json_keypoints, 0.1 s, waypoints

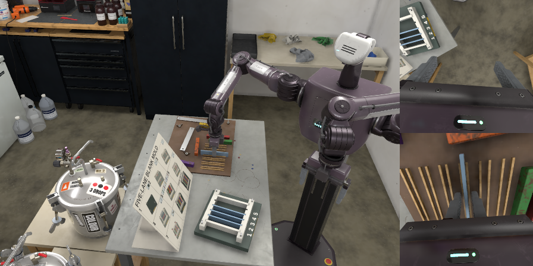R 260 -488 31, 0 0 -100, -85 -53 0, 20. L 511 123 404, 0 0 -100, 0 100 0, 110. Base. Camera 1259 277 1162, -59 -51 -62, -65 76 -1
{"right": {"points": [260.0, -487.2, 151.2, 276.6, -477.1, 31.2, 242.9, -498.3, 31.3]}, "left": {"points": [511.2, 122.4, 523.7, 511.1, 187.6, 403.8, 511.1, 57.6, 403.6]}, "base": [0.0, 0.0, 0.000]}

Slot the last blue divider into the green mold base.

{"right": {"points": [259.8, -487.6, 151.8, 268.4, -482.8, 31.8, 251.4, -493.3, 31.8]}, "left": {"points": [510.9, 121.7, 523.9, 510.8, 186.8, 403.9, 510.8, 56.8, 403.9]}, "base": [-0.2, -0.2, 0.001]}
